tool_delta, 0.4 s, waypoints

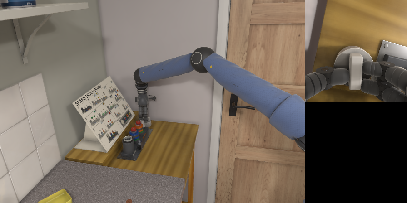R -82 755 1425, 3 99 -13, -7 -13 -99, 15, tips 0 -21 159, 15 17 161, -15 17 161. Base. Camera 795, -2 40 92, 100 4 0

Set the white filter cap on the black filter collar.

R501501490500500500485t500506496i500495497m500495497 B500500500
